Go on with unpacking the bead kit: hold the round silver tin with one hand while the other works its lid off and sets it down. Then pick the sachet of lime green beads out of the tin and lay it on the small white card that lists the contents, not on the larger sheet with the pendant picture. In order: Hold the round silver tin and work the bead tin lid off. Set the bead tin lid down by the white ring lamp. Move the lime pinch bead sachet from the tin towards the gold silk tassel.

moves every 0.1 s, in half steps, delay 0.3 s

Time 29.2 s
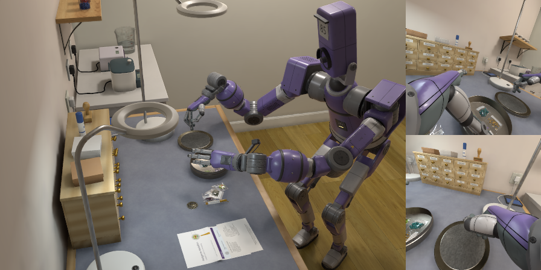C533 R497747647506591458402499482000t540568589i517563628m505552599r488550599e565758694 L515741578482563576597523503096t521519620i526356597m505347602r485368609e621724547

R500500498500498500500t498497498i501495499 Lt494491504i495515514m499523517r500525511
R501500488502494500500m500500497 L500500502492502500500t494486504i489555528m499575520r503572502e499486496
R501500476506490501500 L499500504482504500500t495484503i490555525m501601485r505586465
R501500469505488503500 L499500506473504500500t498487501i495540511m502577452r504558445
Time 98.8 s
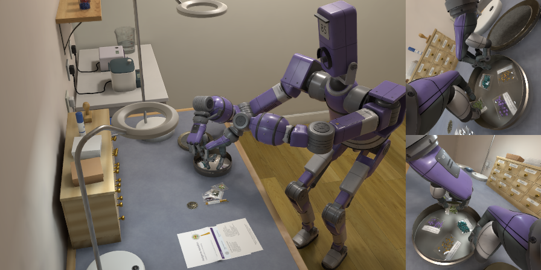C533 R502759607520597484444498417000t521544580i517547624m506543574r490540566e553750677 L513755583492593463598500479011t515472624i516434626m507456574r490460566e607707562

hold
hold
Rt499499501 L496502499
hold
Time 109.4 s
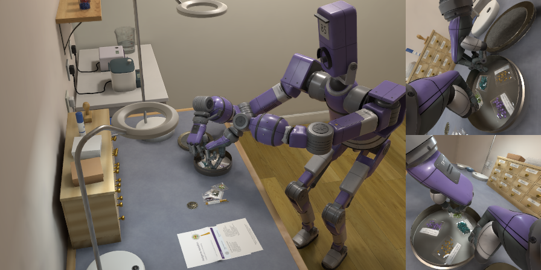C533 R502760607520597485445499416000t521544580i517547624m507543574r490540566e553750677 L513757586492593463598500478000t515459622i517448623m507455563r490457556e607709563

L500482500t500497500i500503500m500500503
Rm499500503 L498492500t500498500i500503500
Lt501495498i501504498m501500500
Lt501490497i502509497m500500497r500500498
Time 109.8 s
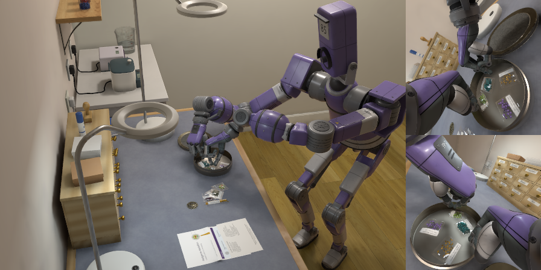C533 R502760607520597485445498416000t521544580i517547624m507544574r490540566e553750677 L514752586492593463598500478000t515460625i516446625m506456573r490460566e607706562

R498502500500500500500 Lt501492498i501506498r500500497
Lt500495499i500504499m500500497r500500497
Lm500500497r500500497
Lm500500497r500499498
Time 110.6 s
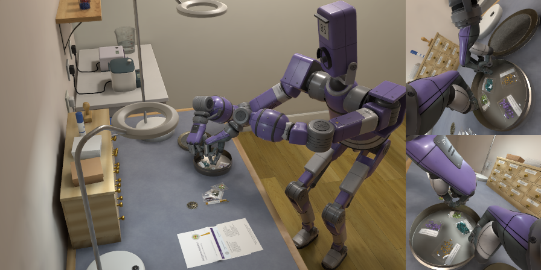C533 R502759607520597485445498417000t521544580i517547624m506543575r490540566e553750677 L513751586492593463598500478000t515458625i516447626m506456569r490459561e607706562

Rm500501501
Li500503499
Rm500501500 Lt500496499
hold
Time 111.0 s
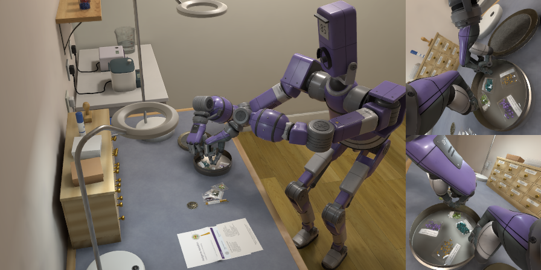C533 R502759607520597484445498417000t521544580i517547624m506543575r490540566e553750677 L513751586492593463598500478000t515458624i517447626m506456568r490459560e607706562

hold
Li501503499
hold
Rm500499500
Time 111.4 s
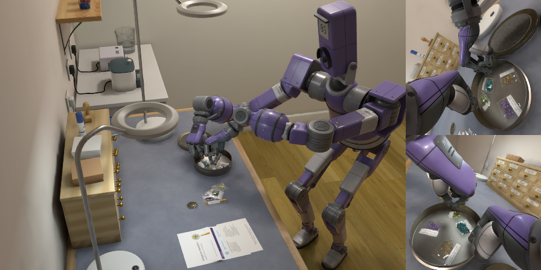C533 R502759607520597484445498417000t521544580i517547624m506544575r490540566e553750677 L513751586492593463598500478000t515458624i516447626m506456568r490459560e607706562

hold
hold
R502504500
hold
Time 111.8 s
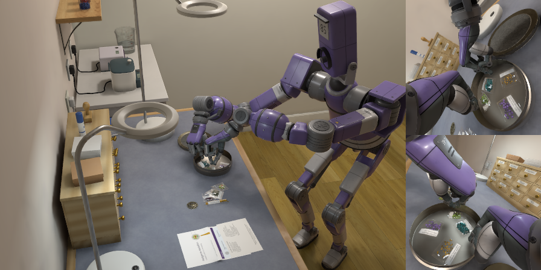C533 R502759607520597484445498417000t521544580i517547624m506544575r490540566e553750677 L513751586492593463598500478000t515458624i517447626m506456568r490459560e607706562

hold
hold
hold
hold
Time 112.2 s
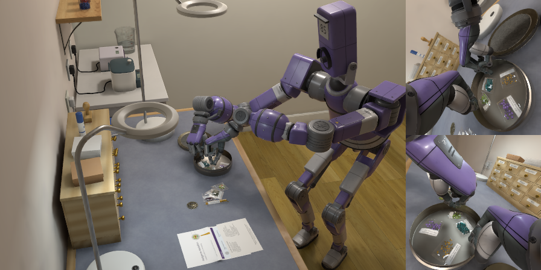C533 R502760607520597485445498417000t521544580i517547624m506543574r490540566e553750677 L513751586492593463598500478000t515458624i517447626m506456568r490459560e607706562

hold
hold
Lt500497498
hold
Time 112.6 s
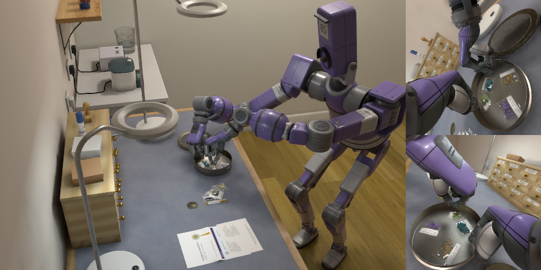C533 R502760607520597485445498416000t521544580i517547624m506543574r490540566e553750677 L513751586492593463598500478000t515458624i517447626m506456568r490459560e607706562

hold
Rm501501501
hold
hold
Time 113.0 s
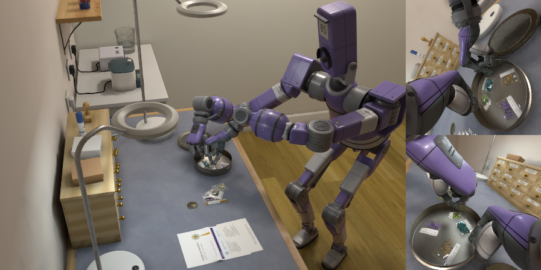C533 R502760607520597485445498416000t521544580i517547624m506543574r490540566e553750677 L513751586492593463598500478000t515459624i517447626m506456568r490459560e607706562

hold
hold
hold
hold
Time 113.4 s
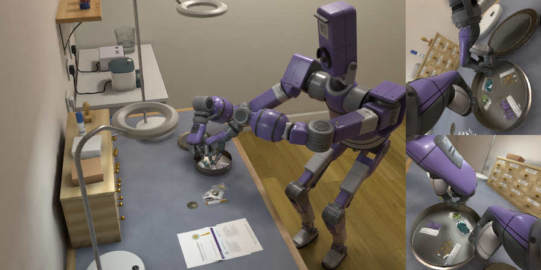C533 R502760607520597485445498416000t521544580i517547624m507544574r490540566e553750677 L513751586492593463598500478000t515459624i517447626m506456568r490459560e607706562

Rm499500501
hold
Lt501496499
hold
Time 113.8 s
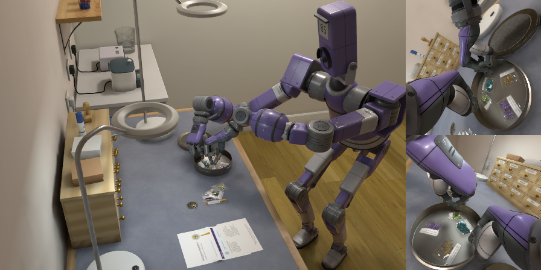C533 R502760607520597485445498416000t521544580i517547624m507544574r490540566e553750677 L513751586492593463598500478000t515459624i517447626m506456568r490459560e607706562

hold
hold
hold
hold
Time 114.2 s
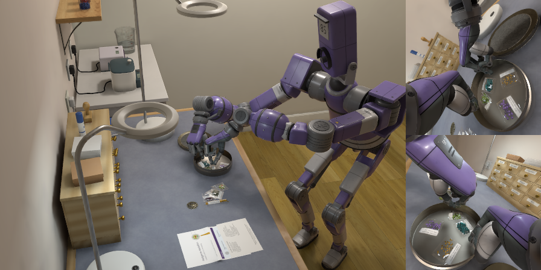C533 R502759607520597485445498417000t521544580i517547624m506544575r490540566e553750677 L513751586492593463598500478000t515459624i517447626m506456568r490459560e607706562

hold
Rm500499500
hold
hold
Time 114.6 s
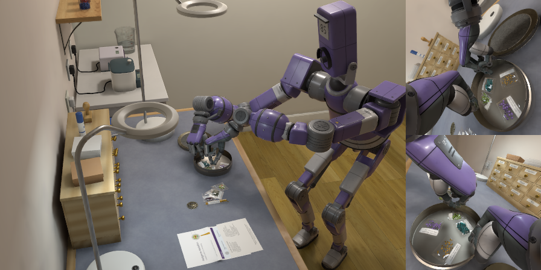C533 R502759607520597484445498417000t521544580i517547624m506544575r490540566e553750677 L513751586492593463598500478000t515459624i517447626m506456568r490459560e607706562

hold
Rm500501500
hold
hold
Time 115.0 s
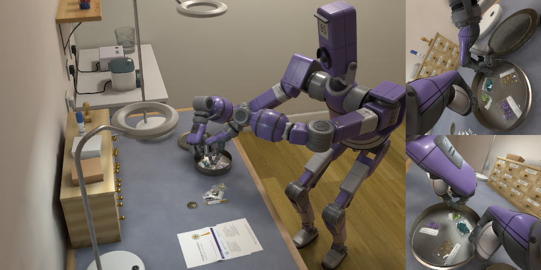C533 R502760607520597485445498416000t521544580i517547624m506543574r490540566e553750677 L513751586492593463598500478000t515459624i517447626m506456568r490459560e607706562

Rm500500501
hold
hold
hold
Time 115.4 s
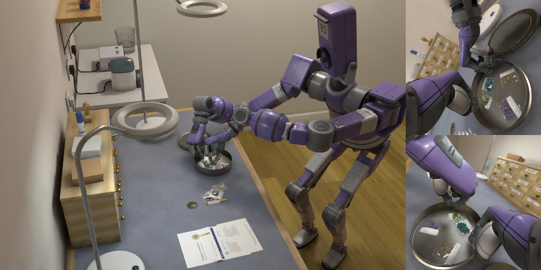C533 R502760607520597485445498416000t521544580i517547624m506544574r490540566e553750677 L513751586492593463598500478000t515459624i517447626m506456568r490459560e607706562

Rm500500501
hold
Lt500498499i500501499
L500498500t500506500i499493500m500500502r500501502
L500496500t500516501i498484501m500500505r500501505
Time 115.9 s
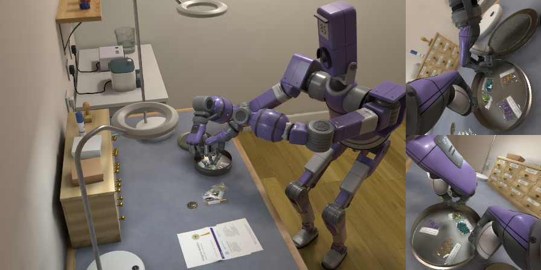C533 R502760607520597485445498416000t521544580i517547624m506543574r490540566e553750677 L513751586492593463598500478000t515459624i517447626m506456568r490459560e607706562

L500496500t500519501i498482501m500500502r500501505
L500496500i499487500m500500502
Rm500500502 L500496500m500500502
L500496500
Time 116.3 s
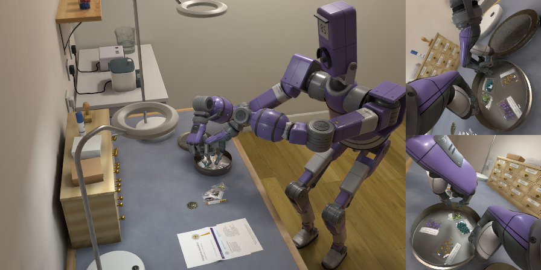C533 R502760607520597485445498416000t521544580i517547624m506543574r490540566e553750677 L513751586492593463598500478007t515469624i516436626m506456572r490460564e607706562

L500496500m500500502
Rm500501501
L498496500
Lt500499500
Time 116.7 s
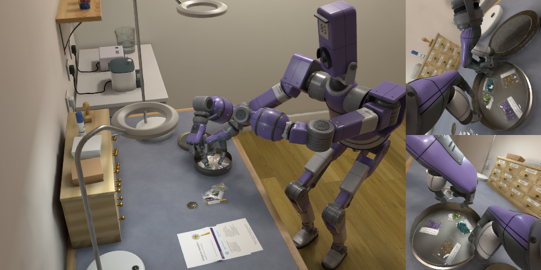C533 R502760607520597485445498416000t521544580i517547624m506543574r490540566e553750677 L513750586492593463598500478022t515478624i515427626m506456574r490460566e607705562

hold
hold
hold
hold
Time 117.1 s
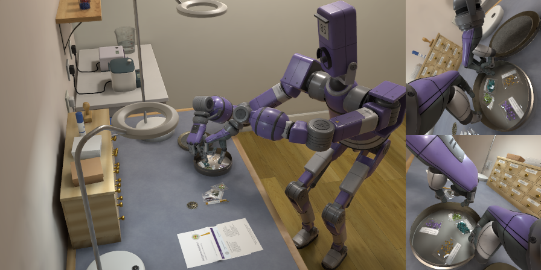C533 R502760607520597485445498416000t521544580i517547624m506544574r490540566e553750677 L513749586492593463598500478021t515478624i515427626m506457574r490460566e607705562

L502500500
Rm500500501
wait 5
L498502500502494500500t500495500i500505500
L494504501502488500500
L491504502502486498500t500499500i500502500
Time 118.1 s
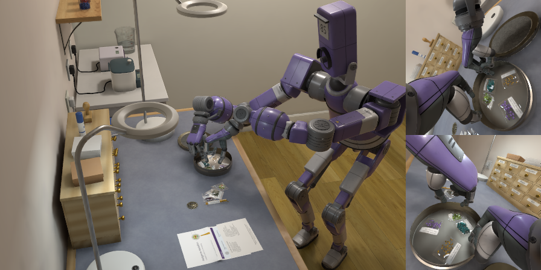C533 R502760607520597485445498416000t521544580i517547624m506544574r490540566e553750677 L513749586492593463598500478021t515478624i515427626m506457574r490460566e607705562

L491506504502484498500t501493498i501507498m500500499r500500499
R500504500 L492508500502480498500t500499500i500501500m499500500r500500501
L491508502504478501500t500495499i500505499m500500499r500499500
L492508500504476501500t501490498i501509498m500500497r500500498
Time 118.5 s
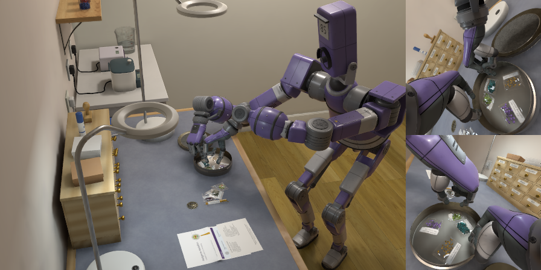C533 R502760607520597485445498416000t521544580i517547624m506544574r490540566e553750677 L513750586495593464599500485015t515474625i515431626m506457574r490460566e605705565

Rm500499501 L492510500504476499500t501486496i502514496r500500497
L494512501504478499500t500505501i499495501m500500502r500500501
L496512501502480500500i498490503m500500502
L496510499502482500500m500500502
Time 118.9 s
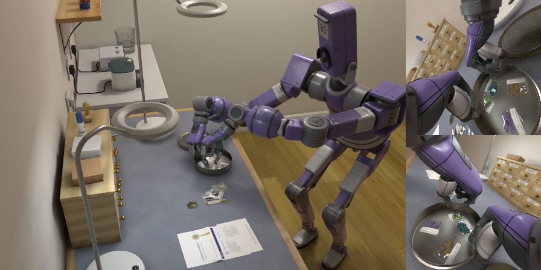C533 R502760607520597485445498416000t521544580i517547624m506544574r490540566e553750677 L511751586501594466600500501006t515468623i516437624m506457573r490460565e603706570

R500504500m500500501 L498510502502486500500
Rm500501501 L498516500502490500500
R500506500 L498522500
L498522500
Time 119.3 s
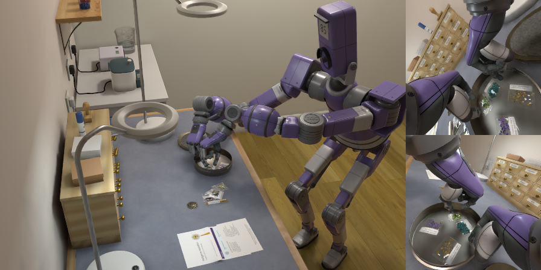C533 R502760607520597485445498416000t521544580i517547624m506543574r490540566e553750677 L510754587506595469599499516011t515471624i515433626m506457574r490460566e601706577

L500518500
L500514500
L500508500
L500504500
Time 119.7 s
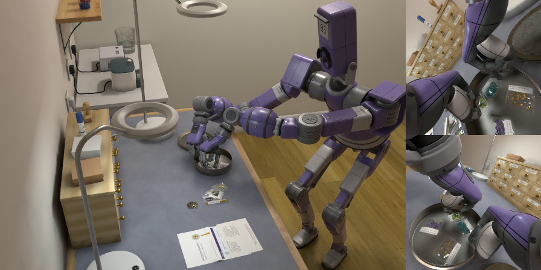C533 R502760607520597485445498416000t521544580i517547624m506543574r490540566e553750677 L510758587507595470598499520013t515472624i515433626m506457574r490460566e601708579

hold
hold
Li500500499
Li500501499
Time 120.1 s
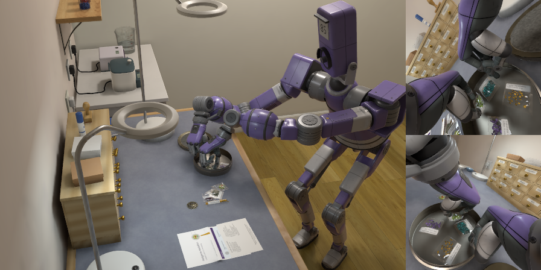C533 R502760607520597485445498416000t521544580i517547624m506543574r490540566e553750677 L510760587507595470598499520013t515472624i515433626m506457574r490460566e601709579

Li500501500
hold
Lt500497500i500502500
Lt500492498i501507498m500500498r500500498
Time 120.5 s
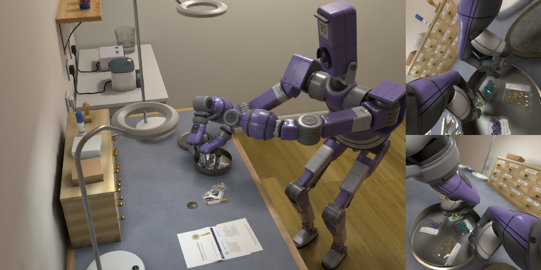C533 R502760607520597485445498416000t521544580i517547624m506543574r490540566e553750677 L510760587507595470598499520012t515473624i515433625m506457574r490460566e601709579

Lt500494499i501505499m500500497r500500497
Lt500497500i500502500m500500497r500500497
Lt500501500i500499500m500500497r500500497
Rm499501502 Lt500501500
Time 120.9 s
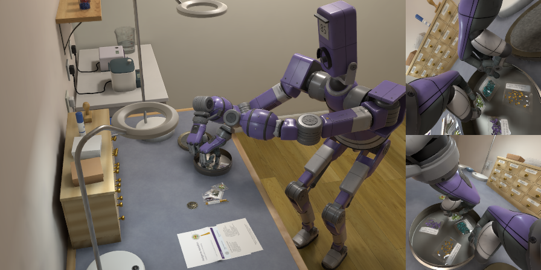C533 R502760607520597485445498416000t521544580i517547624m506543574r490540566e553750677 L510760587507595470598499520008t515470624i516436625m506457573r490459566e601709579

Lm500499500
Lt500500501i499500501m500500501r500500501
Lt500496499i500504499
Lt501492498i501508498m500500498r500499498
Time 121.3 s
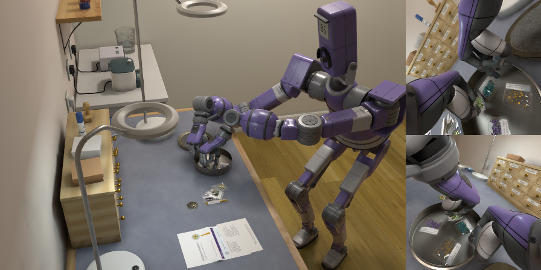C533 R502760607520597485445498416000t521544580i517547624m506543574r490540566e553750677 L510760587507595470598499520005t515468623i516438624m506457569r490459562e601709579

Lt501492498i501508498m500500497
Rm501500503 Lm500500497r500500497
Lm500500497r500499497
Lt500497499i500503499m500500497
